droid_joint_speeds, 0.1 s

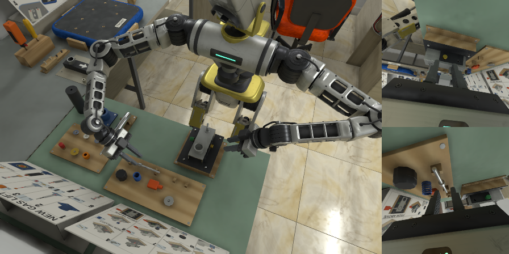R joints 73 52 -91 80 -52 62 -83, 481 -181 824, -6 70 -72, -100 -7 1, 26. L joints 74 76 -91 138 -84 43 -33, 295 120 885, 5 -68 -74, 100 8 0, 30. Torso joints 359. Base. Camera 766 188 1665, -51 -25 -83, -45 89 1

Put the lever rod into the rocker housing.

[0.00, 0.00, 0.00, -0.01, 0.00, 0.00, 0.00, 0.76, 0.00, 0.00, 0.00, -0.01, 0.00, 0.00, 0.00, 0.72, 0.000, 0.000, 0.000, 0.00]
